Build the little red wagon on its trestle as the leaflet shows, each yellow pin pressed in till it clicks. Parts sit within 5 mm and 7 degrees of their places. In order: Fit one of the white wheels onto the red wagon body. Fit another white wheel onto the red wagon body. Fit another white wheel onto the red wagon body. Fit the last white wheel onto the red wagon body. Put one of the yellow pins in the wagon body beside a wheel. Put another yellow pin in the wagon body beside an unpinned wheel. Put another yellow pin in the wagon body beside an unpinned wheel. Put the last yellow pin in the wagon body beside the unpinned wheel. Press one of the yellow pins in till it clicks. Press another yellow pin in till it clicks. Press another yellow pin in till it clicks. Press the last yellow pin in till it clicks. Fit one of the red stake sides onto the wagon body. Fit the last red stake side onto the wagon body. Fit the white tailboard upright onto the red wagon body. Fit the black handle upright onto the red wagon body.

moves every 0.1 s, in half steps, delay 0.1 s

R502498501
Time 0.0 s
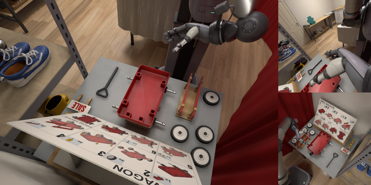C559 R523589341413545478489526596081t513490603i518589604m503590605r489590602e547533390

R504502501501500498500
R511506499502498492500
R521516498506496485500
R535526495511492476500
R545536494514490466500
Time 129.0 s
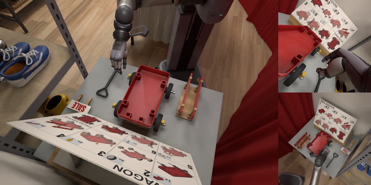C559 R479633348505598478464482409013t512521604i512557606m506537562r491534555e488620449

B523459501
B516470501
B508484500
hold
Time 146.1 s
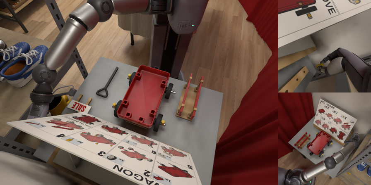C559 R417639288484595473489471405002t513528604i514548606m506538552r491536547e465585381

R502450501e501456498
R501452502e498456499
R501454502e498456499
R501450502e498454499
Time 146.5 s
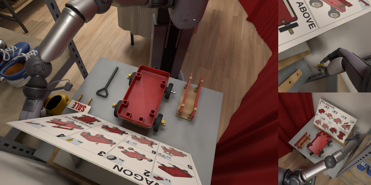C559 R417630287484595473489471405002t513528604i514548606m506538552r491536547e465577381

R504450501e499454498
R504448501e500454500
R504452501e500456500
R501452502e500458500
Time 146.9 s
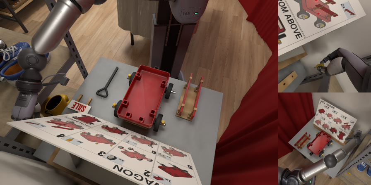C559 R417622287484595473489471405002t513528604i514548606m506538552r491536547e465569381

R501456502e499460498
R501454502e499460498
R504456501e499460498
R504456501e498460499
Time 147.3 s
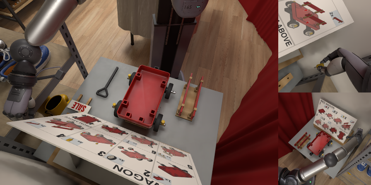C559 R417615288484595473489471405002t513528604i514548606m506538552r491536547e465561381

R504460501e498462499
R501470502e496468499
Re497482497
hold
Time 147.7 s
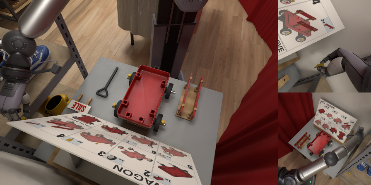C559 R417609287484595473489471405002t513528604i514548606m506538552r491536547e465554381

hold
hold
hold
B496505500
